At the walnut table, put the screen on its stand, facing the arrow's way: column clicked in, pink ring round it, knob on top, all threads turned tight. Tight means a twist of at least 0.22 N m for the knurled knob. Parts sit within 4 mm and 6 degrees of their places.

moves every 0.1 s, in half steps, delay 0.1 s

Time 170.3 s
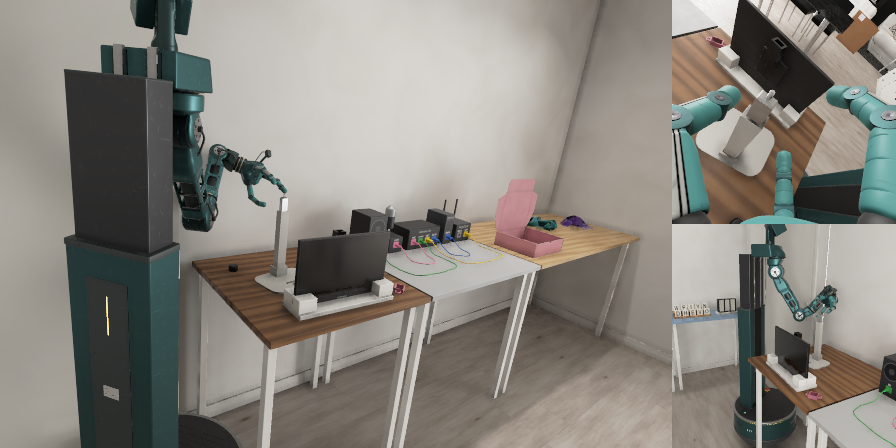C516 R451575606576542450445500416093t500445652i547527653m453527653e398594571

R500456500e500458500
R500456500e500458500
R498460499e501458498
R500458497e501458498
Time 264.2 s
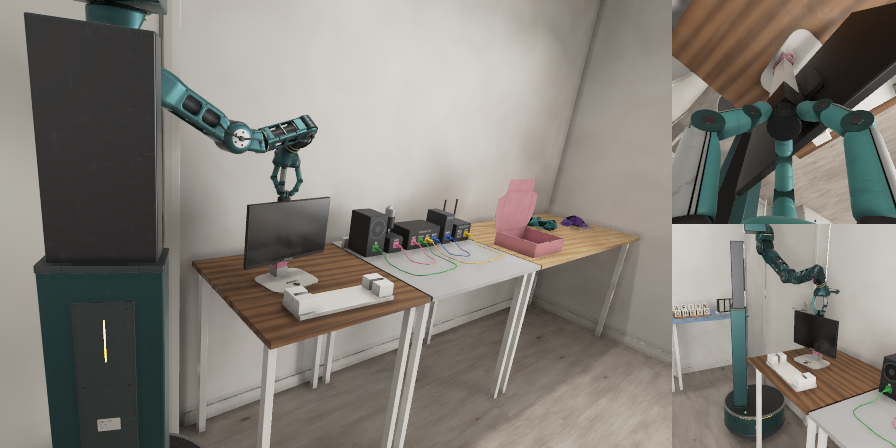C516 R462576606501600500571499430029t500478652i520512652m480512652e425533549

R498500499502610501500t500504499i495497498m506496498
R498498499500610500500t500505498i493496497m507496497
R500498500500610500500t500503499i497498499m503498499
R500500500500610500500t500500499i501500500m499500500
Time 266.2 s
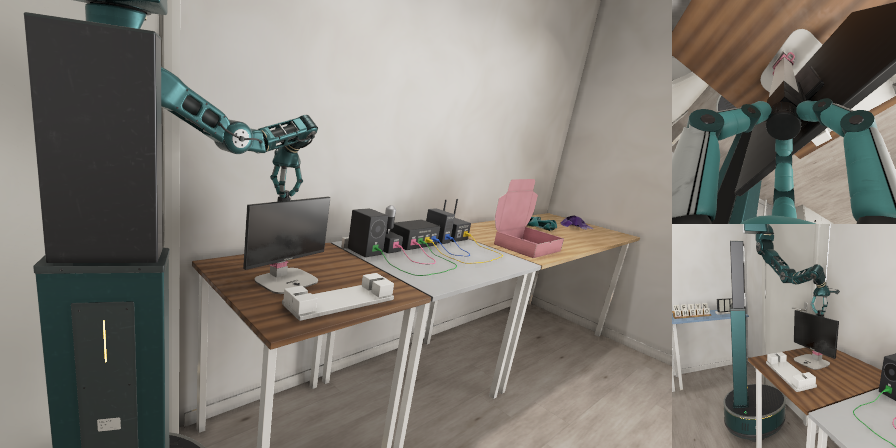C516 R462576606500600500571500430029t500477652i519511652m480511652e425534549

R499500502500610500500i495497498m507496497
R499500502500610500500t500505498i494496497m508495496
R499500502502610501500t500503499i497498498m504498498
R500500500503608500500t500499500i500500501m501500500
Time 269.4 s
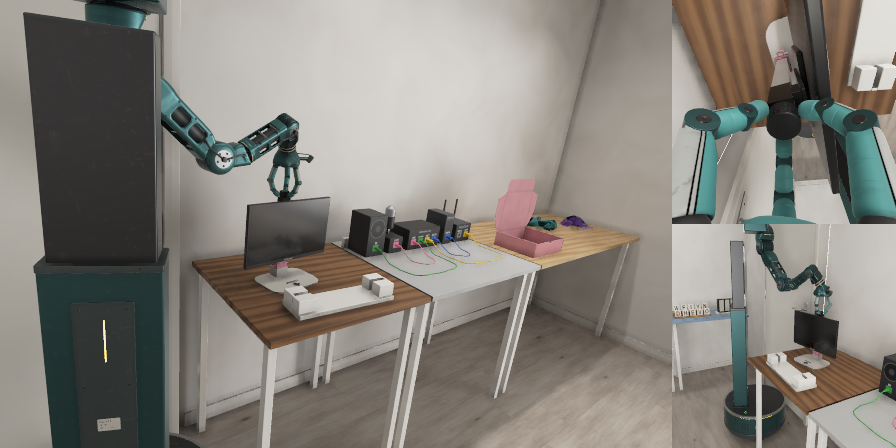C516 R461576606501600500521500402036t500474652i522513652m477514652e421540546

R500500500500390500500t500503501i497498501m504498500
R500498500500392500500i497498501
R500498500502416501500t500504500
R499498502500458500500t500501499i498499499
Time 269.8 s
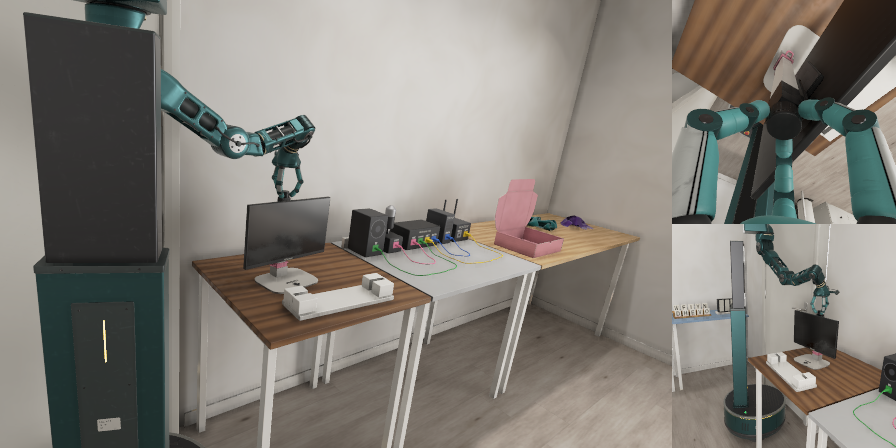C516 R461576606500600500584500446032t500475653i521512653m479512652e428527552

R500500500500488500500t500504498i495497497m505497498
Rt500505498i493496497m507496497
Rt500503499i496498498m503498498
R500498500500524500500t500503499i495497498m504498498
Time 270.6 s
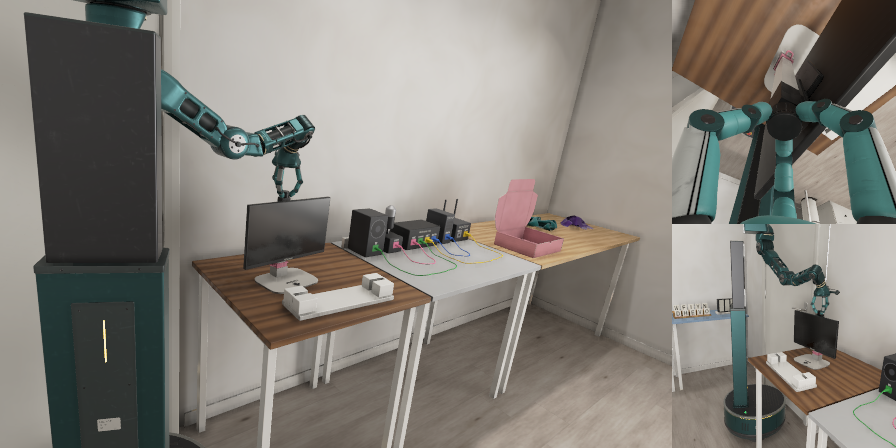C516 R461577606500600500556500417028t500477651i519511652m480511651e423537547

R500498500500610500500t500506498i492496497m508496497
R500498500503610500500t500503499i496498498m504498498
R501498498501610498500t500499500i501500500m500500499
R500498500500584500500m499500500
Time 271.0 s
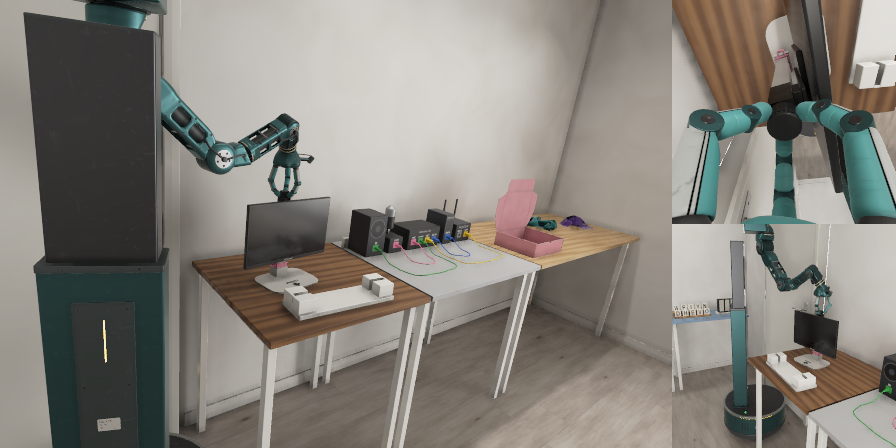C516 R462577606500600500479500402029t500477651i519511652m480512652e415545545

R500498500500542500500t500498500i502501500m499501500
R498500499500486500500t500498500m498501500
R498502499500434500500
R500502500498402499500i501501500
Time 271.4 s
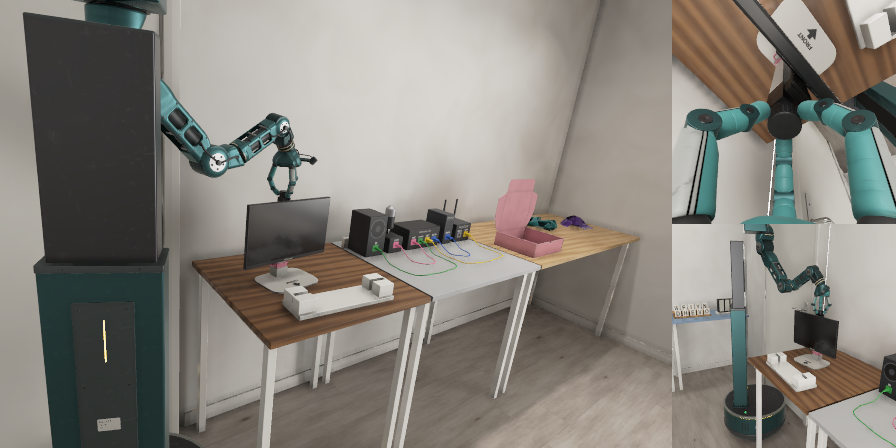C516 R461576606500600500464500407033t500475652i521512652m478513651e415545545

R500500500500392500500t500499500i502501500
R500498500500390500500t500498501i502501501m499501501
R500500500500390500500i502501501
R500500500500390500500t500503501i497498501m503499501
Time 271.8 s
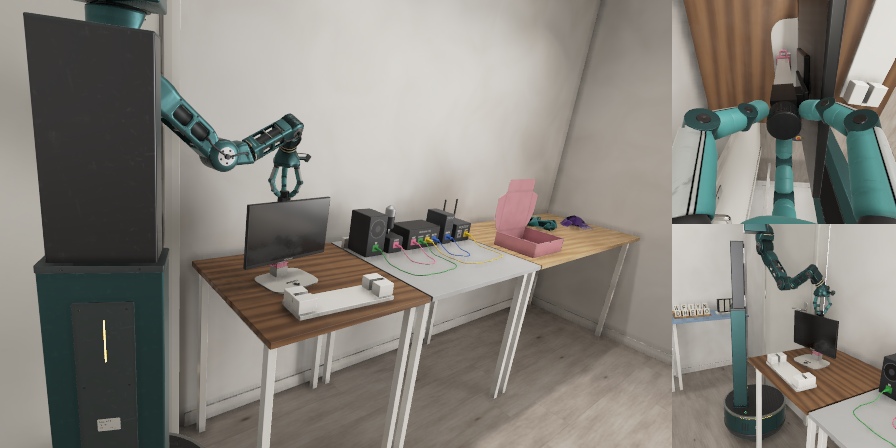C516 R461576606501600500540500408037t500473652i523513652m477513652e423537547

R500500500500390500500t500505500
R500498500500416500500t500505500i495497500m504498500
R499498502502458501500t500502499i496498498m503498499
R500500500500514500500t500505498i493496496m506496497
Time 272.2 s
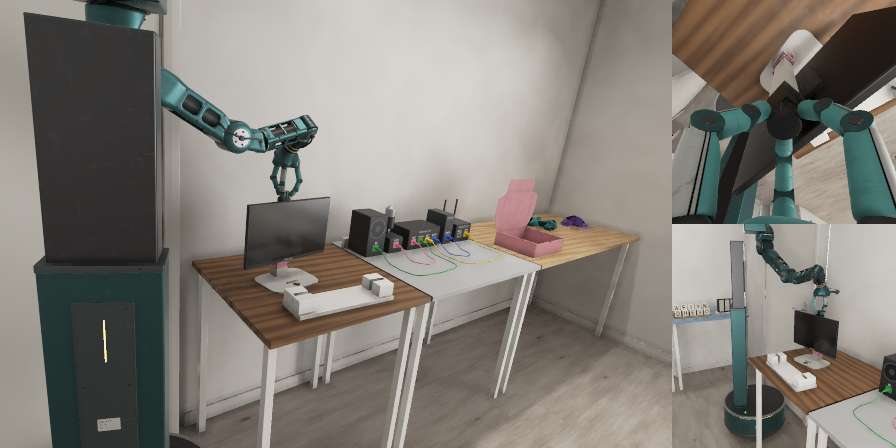C516 R461576606501600501589500454030t500476653i520512653m479512653e429525553

R501500498500566500500t500506497i493496496m508496496
R500500497500598500500t500506498m508495497
R498498499500610500500
R498498499500610500500t500506498i493496498m508495497
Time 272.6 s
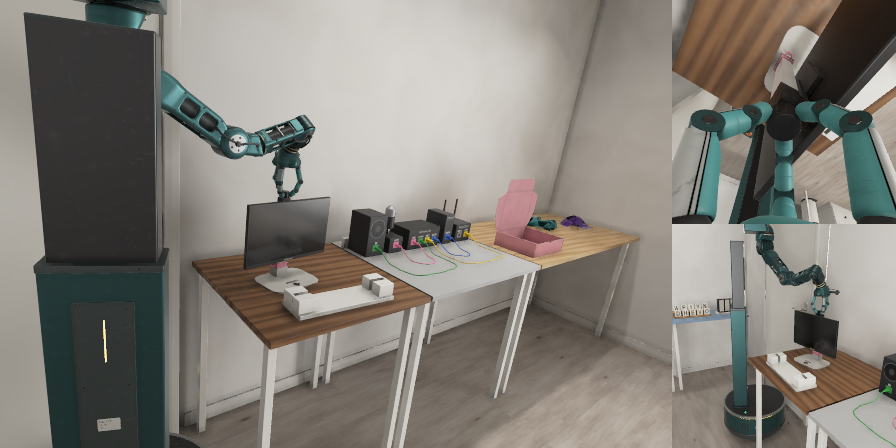C516 R462577606500600500556500417028t500478652i519511652m480511652e423537547

R498498499502610501500t500507497i492495497m509495496
R498498499501610498500t500504499i496498499m504497498
R498500499501610498500t500499500i500500499m500500499
R500498500501586498500i501501500m499500500
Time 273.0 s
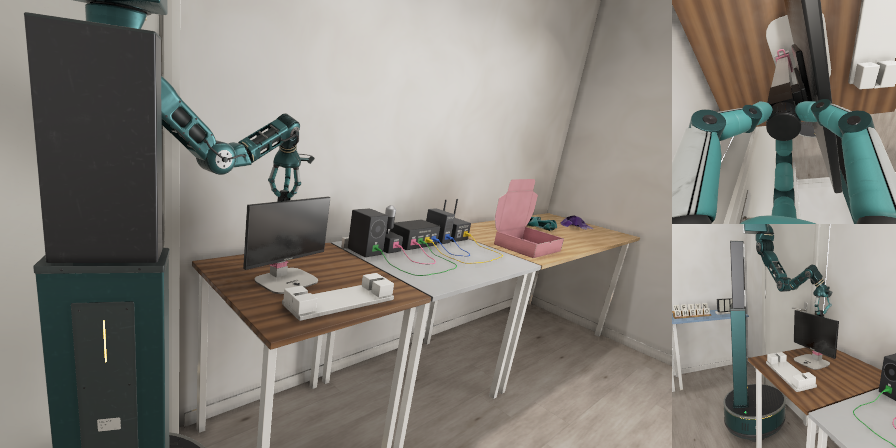C516 R462577606500600500479500402028t500477652i519511652m480511652e415545545

R500498500500544500500t500498500i502501500m499501500
R500500500498488499500t500498500i502501500m498501500
R500500500498434499500t500497500i502501500m497501500
R500500500498402499500
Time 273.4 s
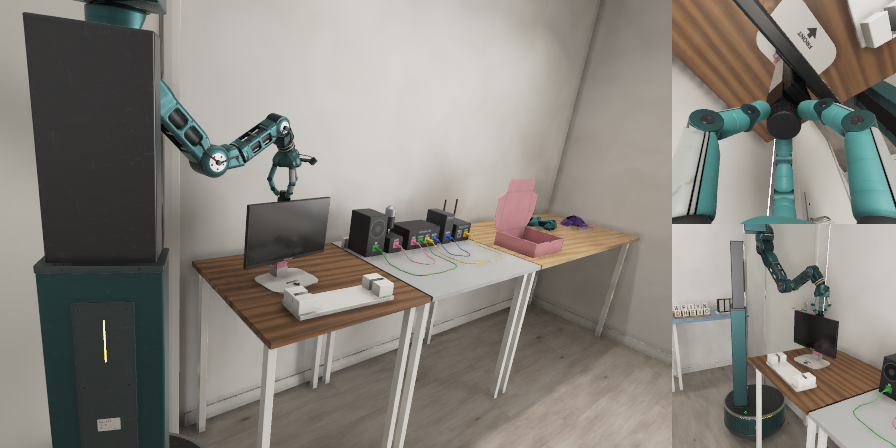C516 R461577606500600500464500407033t500475652i522513652m478512652e415545545

R500500500500392500500t500498500i502501500m498501500
R500500500500390500500
R500500500500390500500t500499500
R502498501502392501500t500505500i496498500m504498500
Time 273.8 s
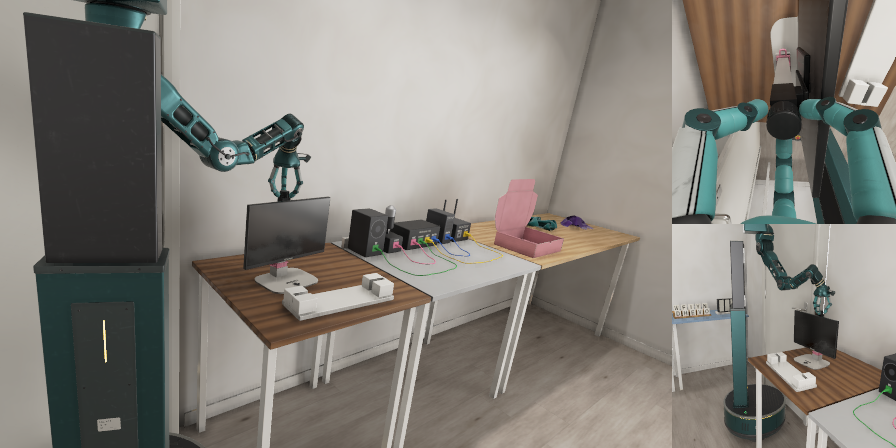C516 R461577606501600499541499409038t500473652i524514652m476514652e423537547

R502498501502392501500
R500498500502414501500t500505500
R499500502500458500500t500502499i498499499
R500500500500514500500t500504498i494496497m505497498
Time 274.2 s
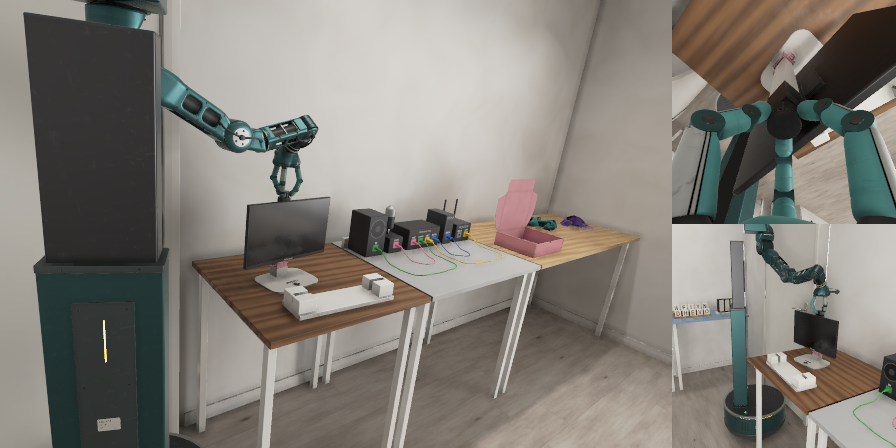C516 R461576606500600501589500454031t500477653i521512653m479512652e429525553

R498500499500566500500t500504498m506497497
R498500499500598500500t500505498i494496497m507496497
R498500499500608500500
R500500500500610500500t500506498i492496497m507496497
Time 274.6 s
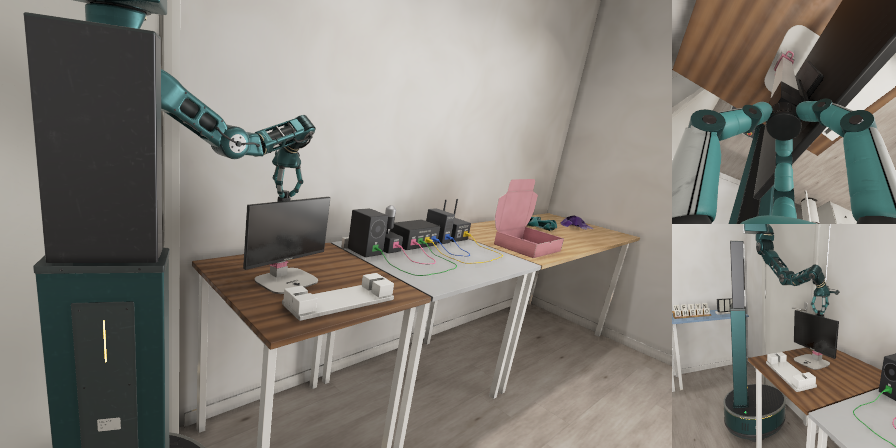C516 R462577606500600500556500417029t500478652i520511652m480511652e423537547

R498500499501610498500i491495496m508495496
R498500499501610498500t500503499i496498498m504497498
R500500500500610500500t500499500i501500500m500500501
R499498502500586500500t500499500i501501500m499501500
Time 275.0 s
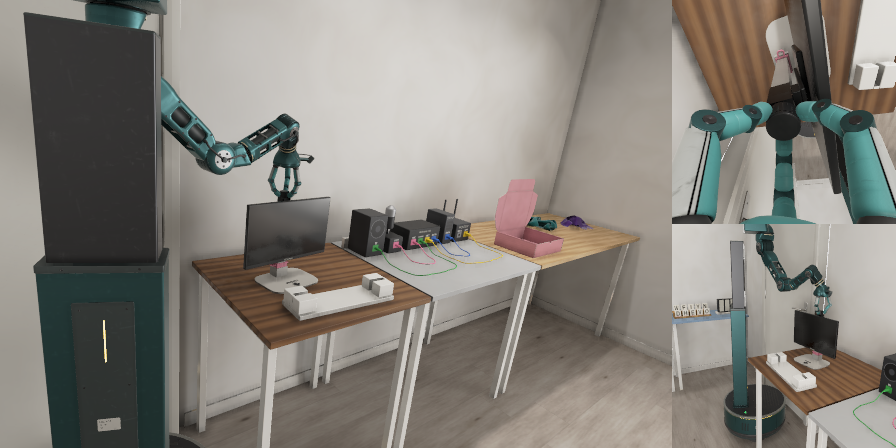C516 R462577606500600500480500402029t500478652i520511652m480511652e415545545

R499498502501544498500t500498500i502501500m498501500
R500500500500488497500t500498500i502501500m498501499
R500502500498434499500t500498500i502501500
R503500500500402500500t500498500
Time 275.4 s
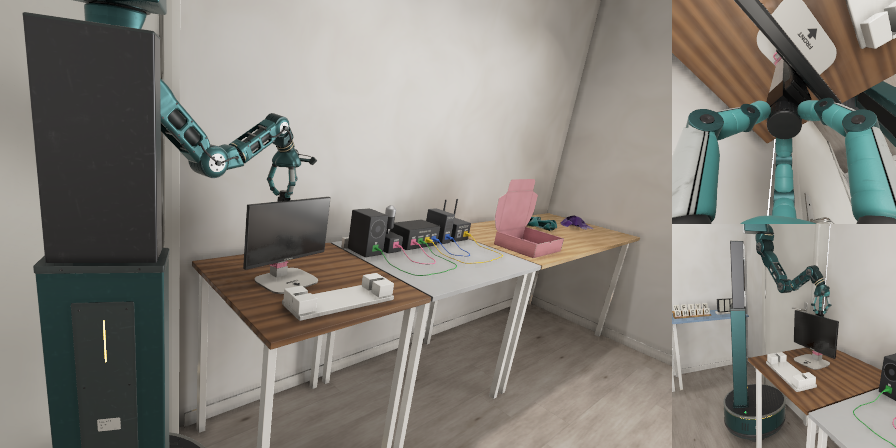C516 R461577606501600500464500407034t500475652i522513652m478513652e415545545

R501500498500392500500t500498500i501501500m499501500
R500498500500390500500
R500500500500390500500t500499500i501501500m499501500
R502498501500392500500t500504501i497498501m503498501
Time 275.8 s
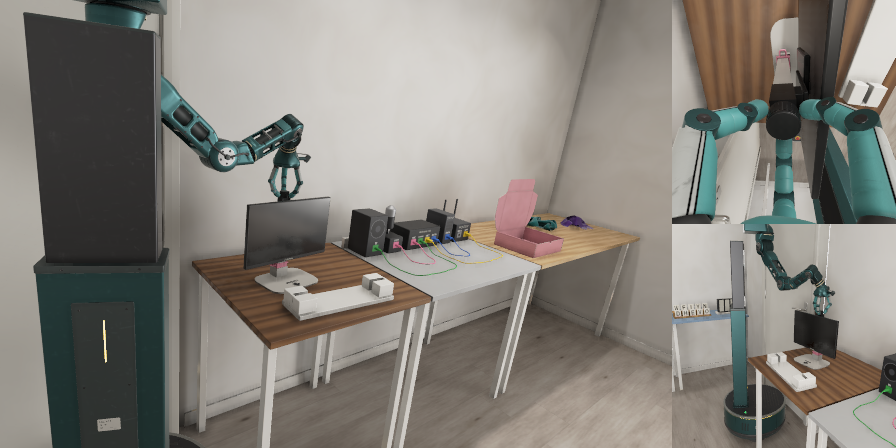C516 R461577606501600500541500409037t500473652i523513652m477513652e423537547

R500500500500392500500m503498501
R499498502500416500500t500505500
R499500502502458501500t500502499i499499499m501499499
R500500500500512500500t500506497i494496497m506496497
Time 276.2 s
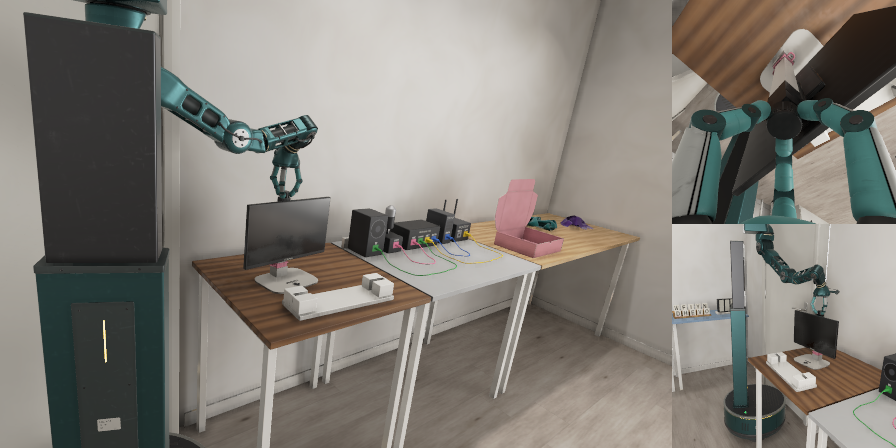C516 R461577606501600500589500454031t500477653i521512653m479512653e429525553

R501500498500566500500t500507497i491495496m509495496
R500500500500600500500
R500498500500610500500i493496497
R500498500500610500500
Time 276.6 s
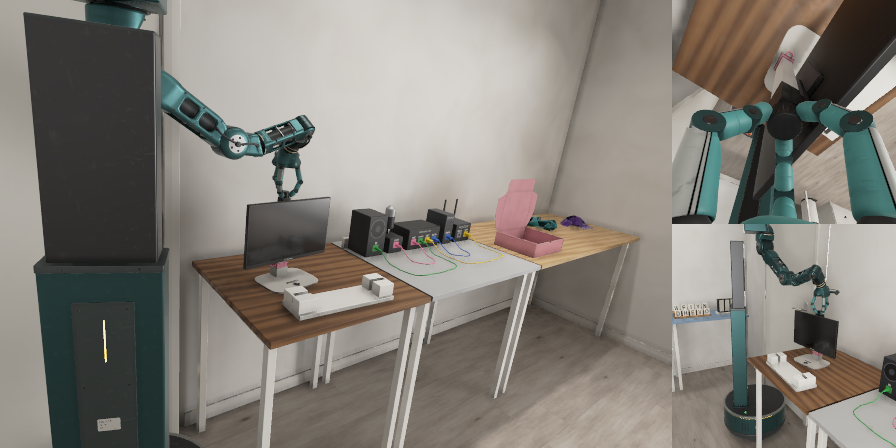C516 R461577606500600500556500417028t500478652i519511652m480511652e423537547

R501498498502610501500
R501498498502610501500t500503499i497498499m504498499
R501498498500610500500t500501500i500500501m501500500
R500498500501584498500t500499500i501501500m499500500
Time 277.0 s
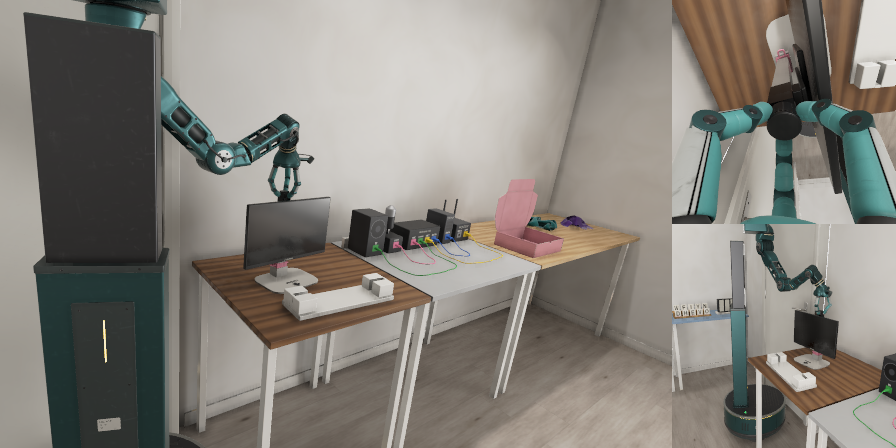C516 R461577606499600500479500402029t500478652i520511652m480512652e415545545

R500500500501542498500t500498500i501501500m499501500
Rt500498499i502501499m498501499
Rt500497500i502501500m497502500
Ri502501500
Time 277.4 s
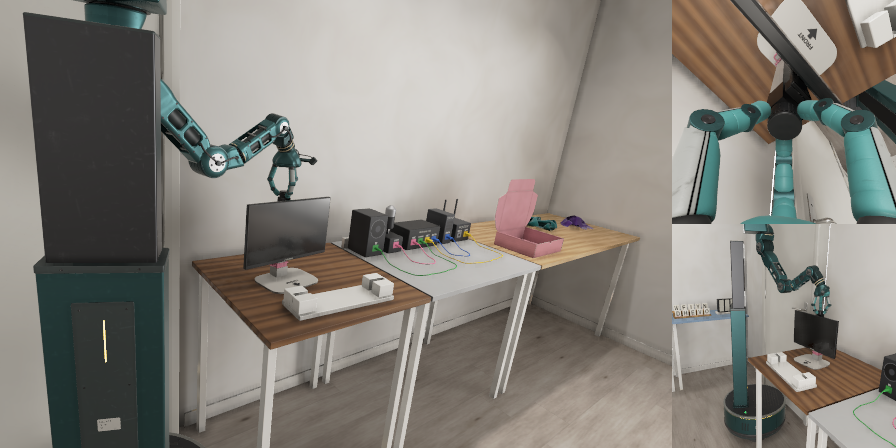C516 R462576606500600501452501412033t500476652i522512652m478513652e413546545

Rt500498500i502501500
Rt500498500
R497500500
R498500499
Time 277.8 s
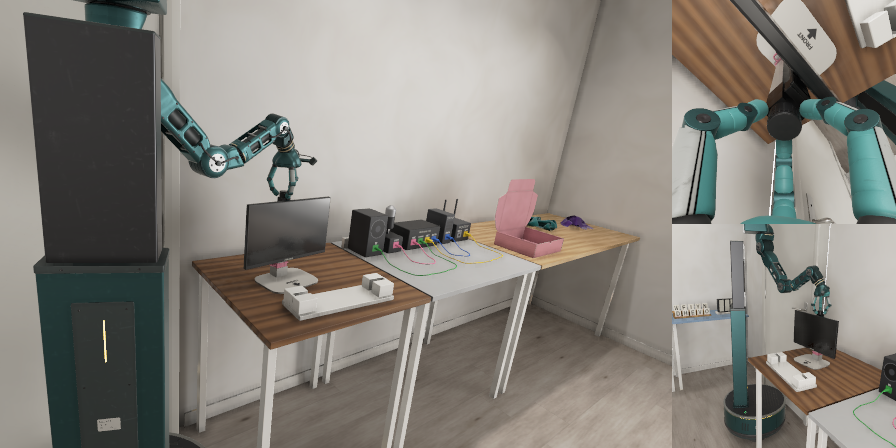C516 R461577606500600501452501412038t500472652i524514652m476514652e413546545

hold
Ri501500500
hold
R500500500500494500500
R497500500498456499500
R498500499498416499500
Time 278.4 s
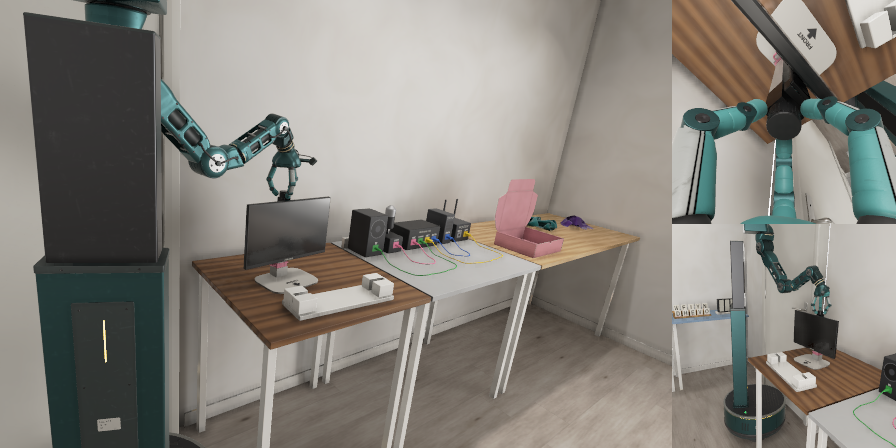C516 R461577606500600500457501410039t500472652i524514652m476514652e414546545

R503498500500396500500
R503500500502390501500
R502500501500390500500
R500500500500392500500t500502500i498499500m502499500
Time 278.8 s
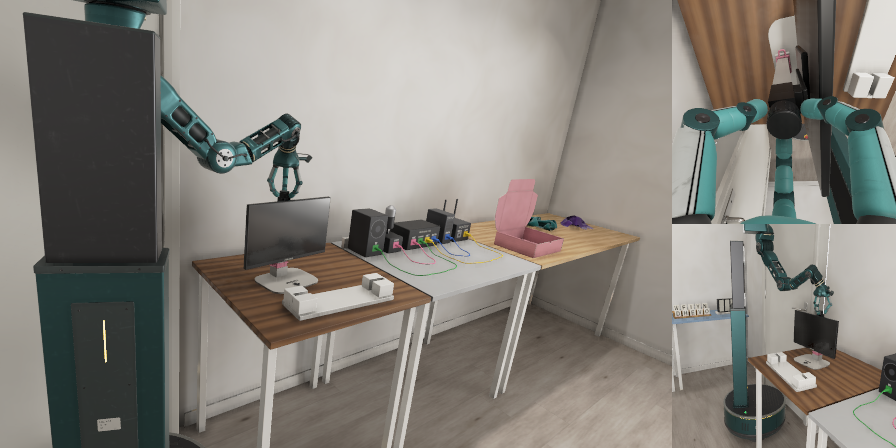C516 R461577606500600500531500405039t500472652i524514652m476514652e422539547

R499498502500392500500t500504500i496498500m504498500
R499498502500398500500t500504500
R499498502502434501500t500504500i496498500m504498500
Rt500501500i498499500m502499500
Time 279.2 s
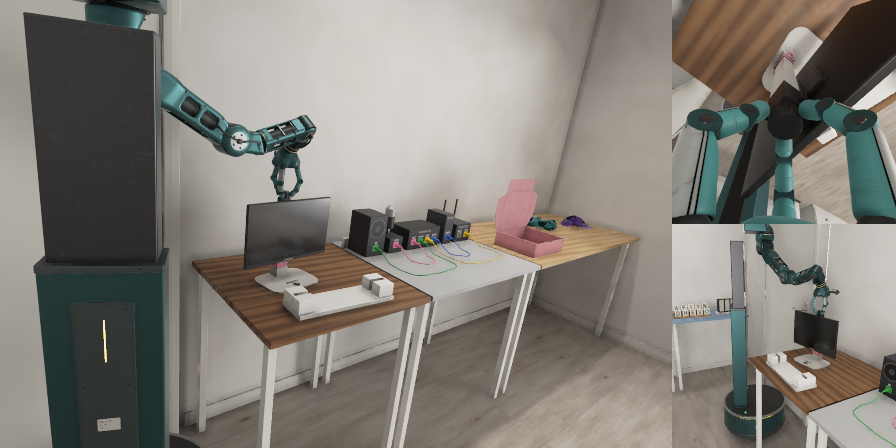C516 R461577606501600500587500451032t500476652i522512652m479512652e429526553

R498500499500496500500t500504499i494497498m506497498
Rt500505498i493496497m507496497
Rt500506498i491495497m508495497
Ri491495496
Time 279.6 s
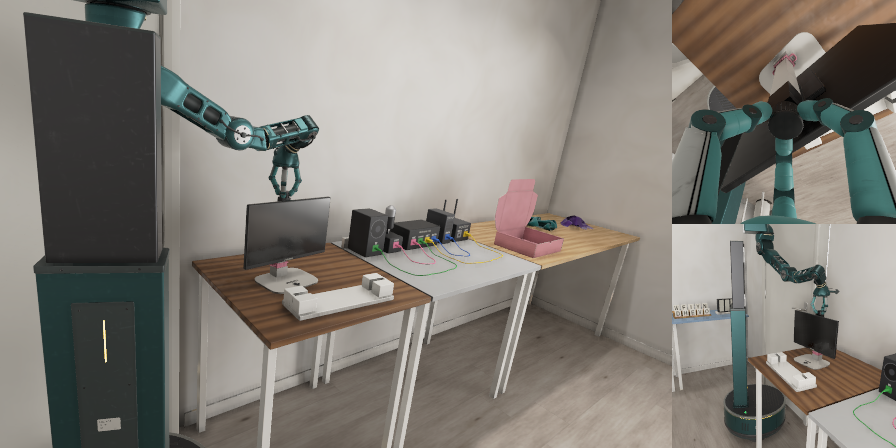C516 R461577606500600501589500455028t500478652i520512652m481511652e429526553

hold
R500500500t500505498
R503500500t500506498m508496496
hold
Ri491495496
Rm508495496
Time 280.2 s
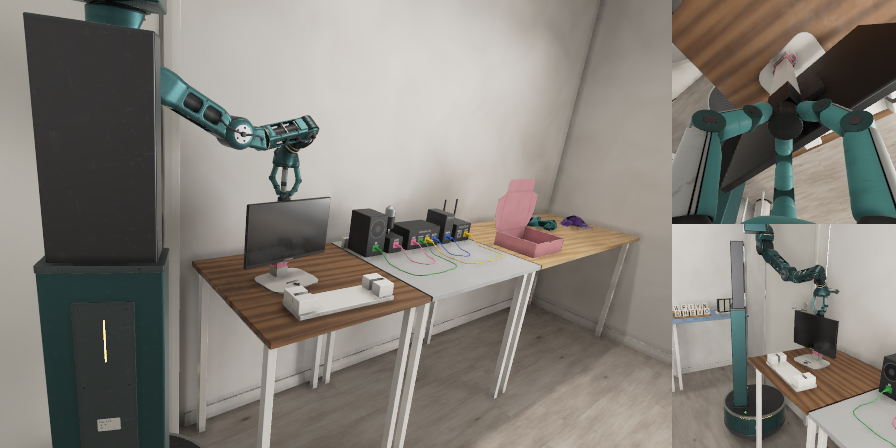C516 R461577606500600501589500455028t500478652i520511652m481511652e429525553

hold
Rt500512495i485491492m515492493
Rt500519491i476486486m523487486
R500498500500518500500t500521489i473484483m526485483
R502498501500546500500
R503498500500566500500
R501498498500572500500
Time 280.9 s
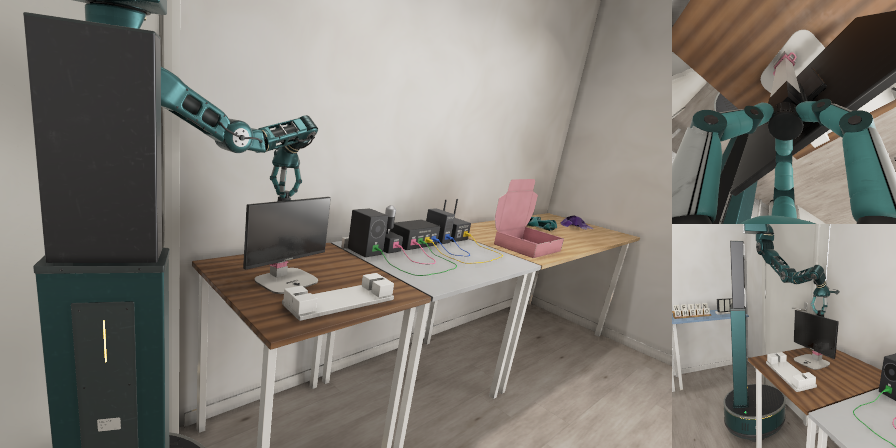C516 R461577606500600500578500437026t500479652i519511652m482511652e426531550

R501498498500574500500
R501498498500574500500
R501498498501572498500
R501498498501572498500
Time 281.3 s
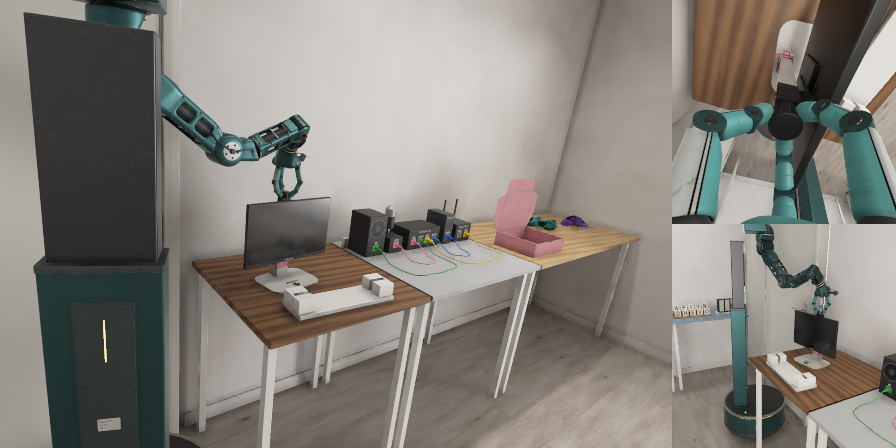C516 R461577606500600500535500406026t500479652i519511652m482511652e421540546

R501498498500572500500
R501498498500574500500
R501498498500574500500
R500498497500572500500
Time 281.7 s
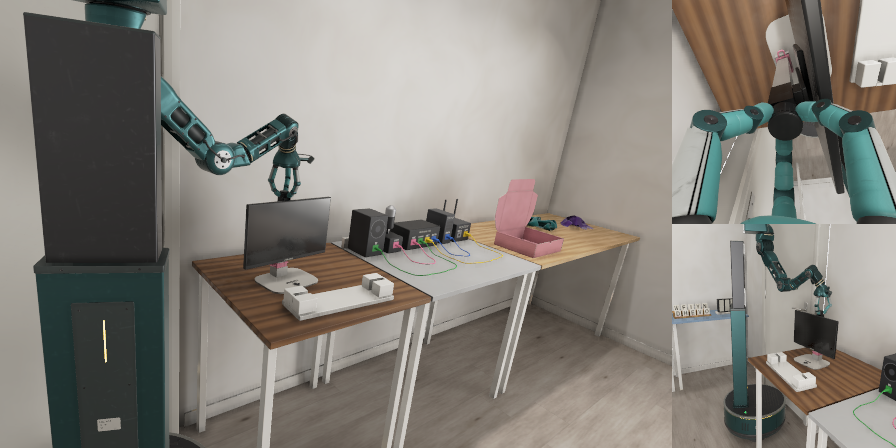C516 R461577606500600500482500402026t500479651i519511652m482511652e415545545

R500498497500556500500t500511495i486492493m514492493
R500498497500530500500t500501500i500500501m501500500
Rt500499500i501500500m499500500
R498498499500500500500t500498500i502501500
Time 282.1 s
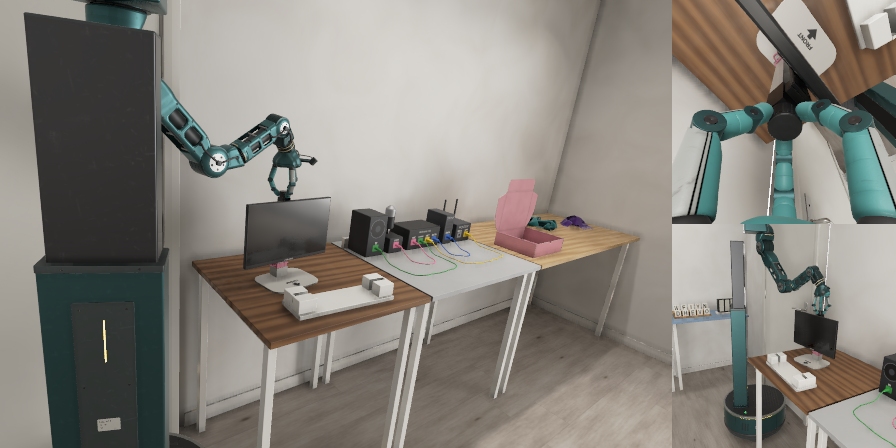C516 R462577606500600501452501412028t500478652i519511652m480512652e413546545

Rt500498499i502501499m500500499
Rt500498499i502501499m499501499
R500500500500476500500t500497500i503502500m498501500
R498500499500434500500t500498500i502501500m498501500
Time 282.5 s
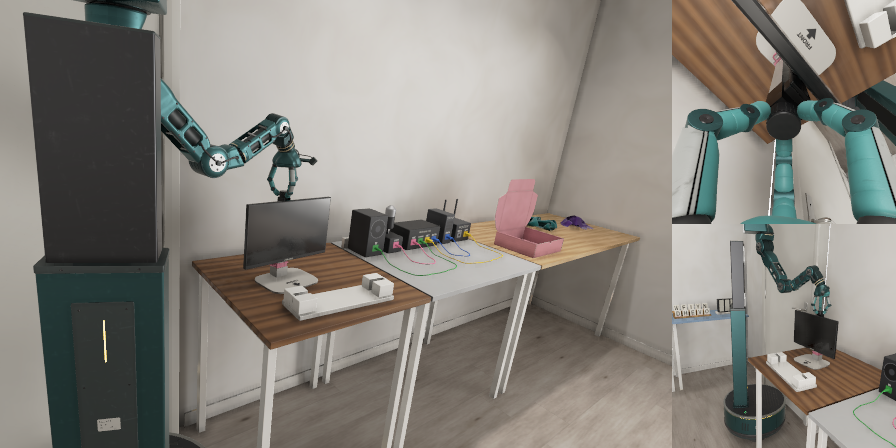C516 R462577606500600500454500411033t500475651i522512651m479512652e414546545

R501500498500402500500m498501500
R500500500500392500500t500499501i501501501
R502500501500392500500t500498501m498501501
R500500500500392500500
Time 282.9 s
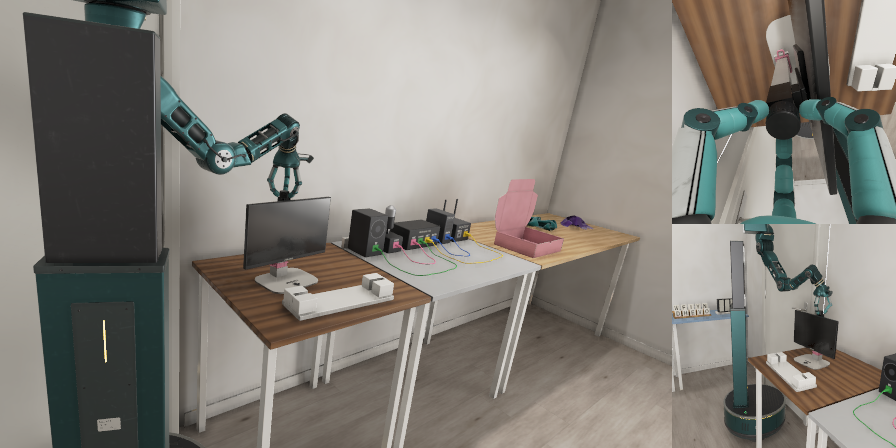C516 R461577606500600500522500402037t500473652i524514652m477513652e421540546

R500498500500392500500t500505500i496498500m503498500
R500498500500390500500t500505500
R499498502502416501500t500505500i496497500m505497500
R499500502502458501500t500501500i499499500m504498500
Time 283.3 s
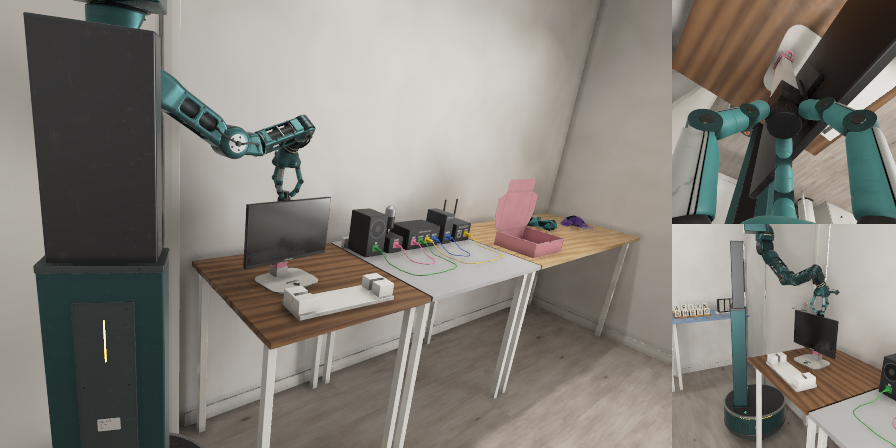C516 R461576606500600500584500446032t500476653i521512653m479512652e428526552

R500500500500506500500i501500500m504498500
R500500500498544499500t500505498i494497497m505497497
R500500500500566500500t500514494i484491492m515491492
R500500500500572500500t500514494i483490492m515491492
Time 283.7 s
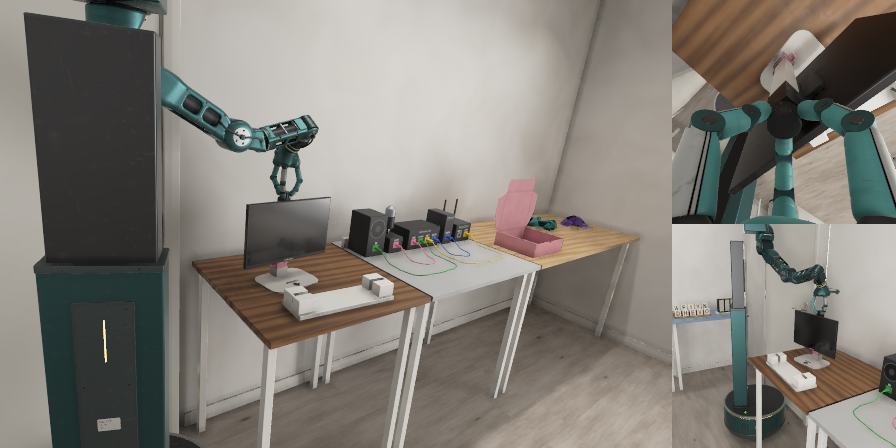C516 R461577606500600500578500438029t500477652i520512652m481511652e427531550

R499500502500574500500t500515493i482490491m517490491
R499500502501574498500t500518492i481489490m519489489
R499498502501574498500t500520490i479487488m521487487
R502500501500576500500t500521489i476486485m524486485
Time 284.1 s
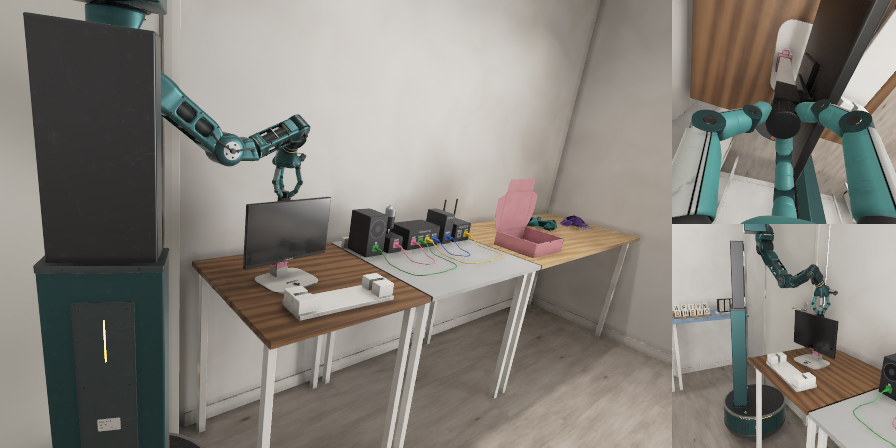C516 R461577606500600500536500407026t500479652i519511652m482510651e421540546

R503500500500576500500t500520489i472483482m524486484
R504500498500576500500t500519490i472484483
R504498495500576500500
R504498495500578500500
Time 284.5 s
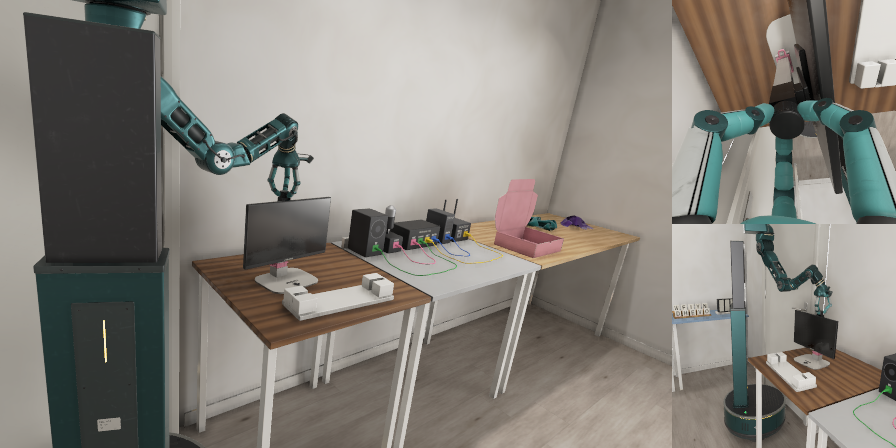C516 R461577607500600500485500401025t500481651i520512652m483510651e415545545

R504500495500564500500
R495500496502534501500
hold
hold
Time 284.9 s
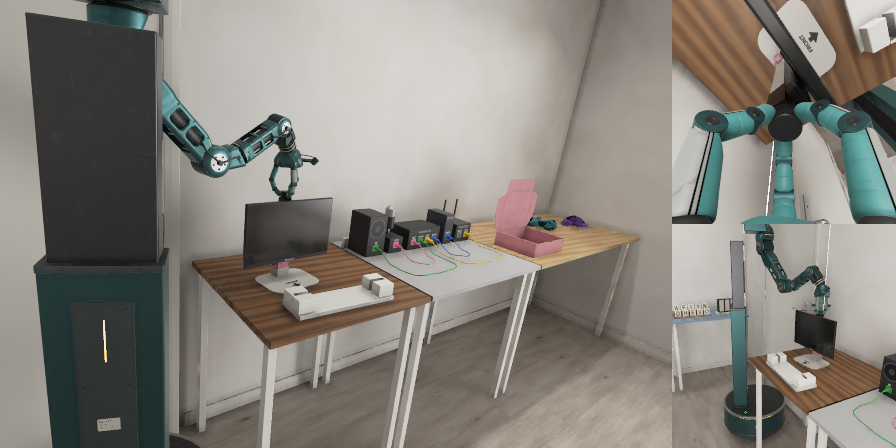C516 R463577606501600501454501411025t500481651i518510652m479512652e413546545

Rt500518491m528485484
R489500501
Rt500513494i480489489m522488489
Rt500505498i493496497m508496497
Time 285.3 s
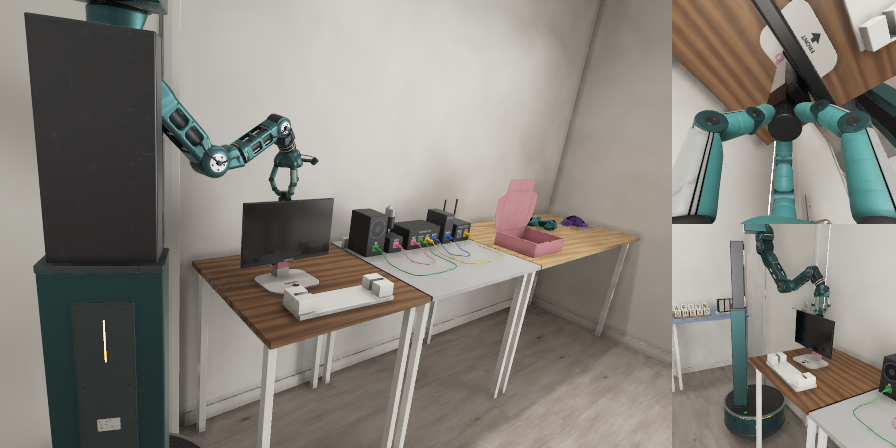C516 R463576606501600501453501412025t500481651i518510652m479512652e413546545

Rt500499500i501500500m499500500
Rt500499500
Rt500498500i501500500m499501500
Rt500498500i499500499m498501500
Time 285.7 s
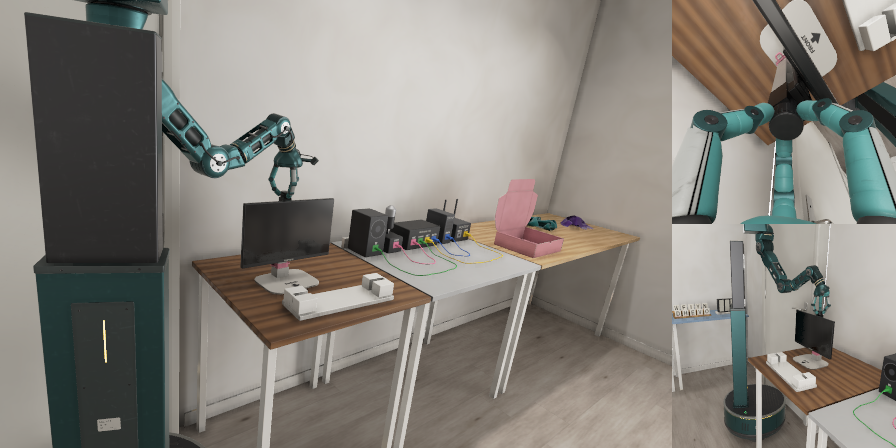C516 R463576606501600501452501412030t500480651i522513653m479512652e413546545

Rt500494500i503502499m495503500
R492502501499500502500t500492500i504502498m495503500
Rt500493501i504502499
Rt500495501
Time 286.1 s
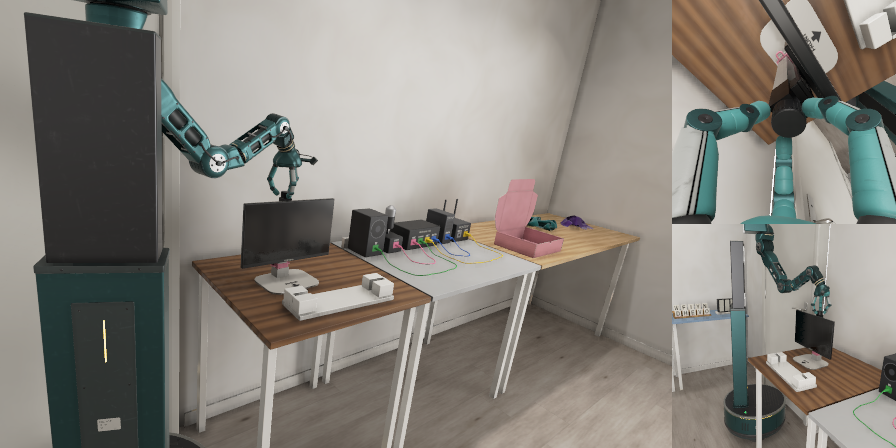C516 R462576606501600501452501412042t500473651i527515652m474515652e413546545

R498498499t500497501
R500494500500496500500
R501486498500492500500t500498500m499501500
R498474496501486498500t500498500
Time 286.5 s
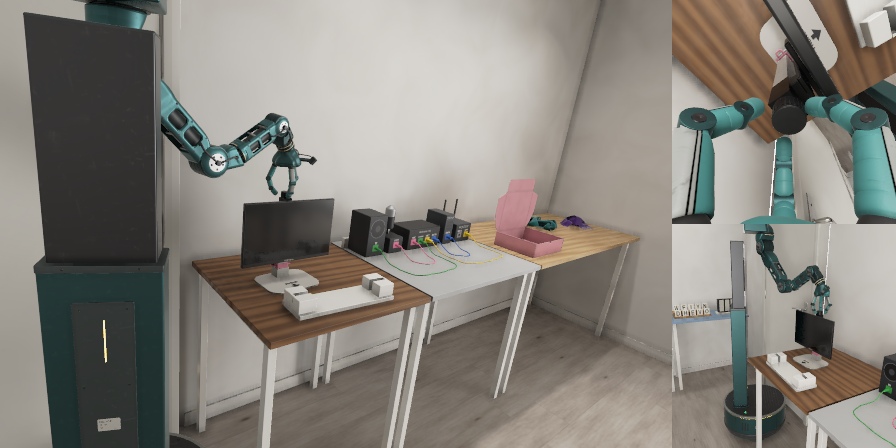C516 R461576606500600501453501411047t500469653i528516652m473516652e413546546

R495466493504482495500t500497500i502501501m497502501
R489460488508482491500
R483458480512482486500t500497500i503501500m497502500
R476460472518484482500t500497500i502501500
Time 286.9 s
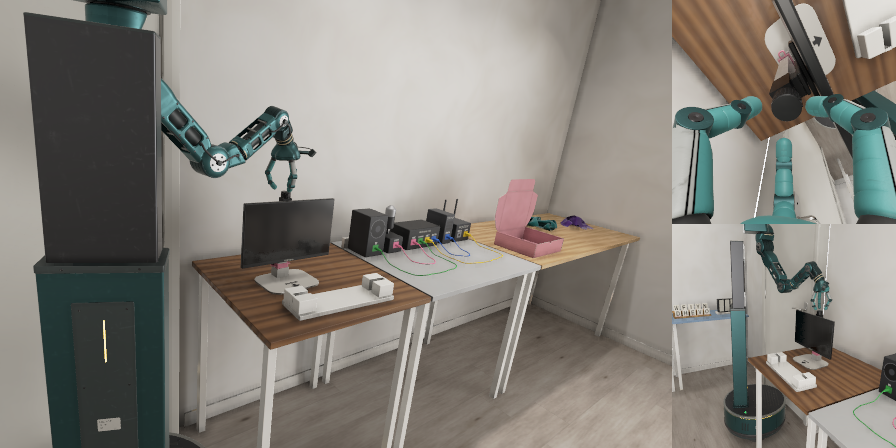C516 R460568604505600505465507407052t500466653i530517653m470517653e413548543

R472464465524486478500t500498500i502501500
R470466461525488477500t500497500i503502500m497502500
R470466461525490477500
R473470467522492480500t500497500i503502500m497502500
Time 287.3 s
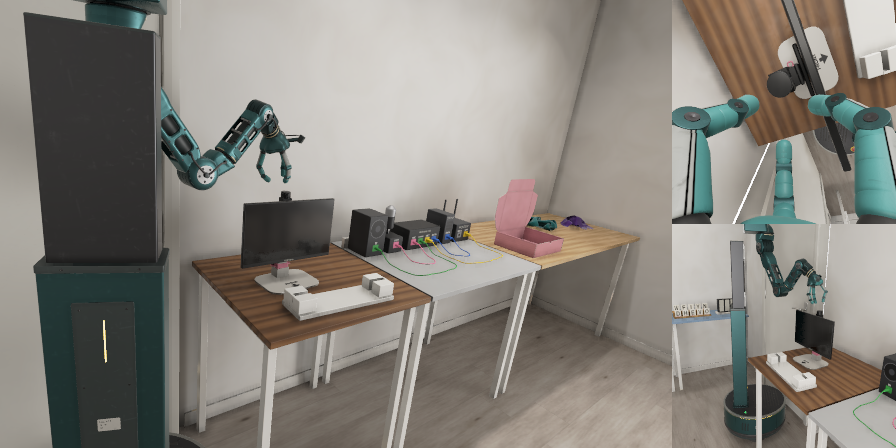C516 R455560598521595523477528407058t500462653i532519653m468519652e405557533

R478476473518492482500
R486484483513494488500
R491490489509496492500t500499500
hold
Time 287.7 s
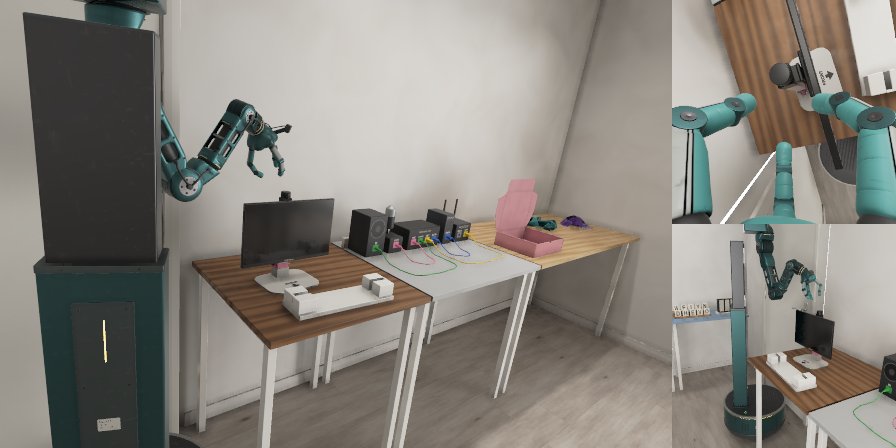C516 R451555593530588536486542410063t500460653i534520653m466520652e399562526

R498498499
hold
hold
hold
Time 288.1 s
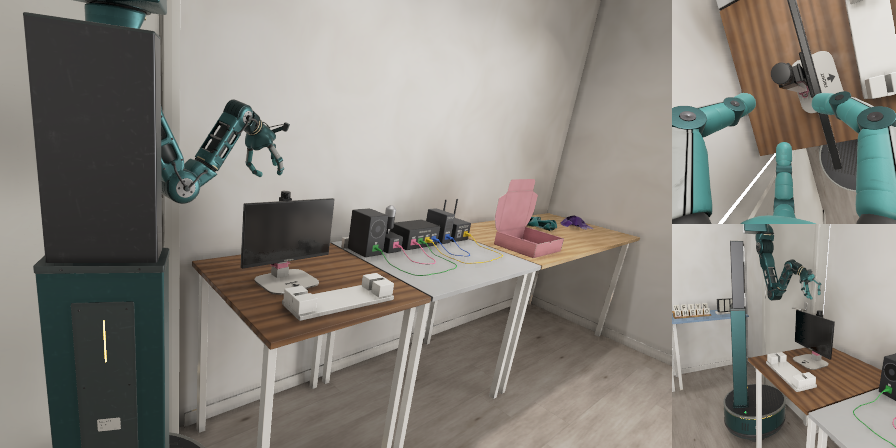C516 R450555592531588537487543411063t500460653i534520653m465520652e399562526

hold
hold
hold
hold
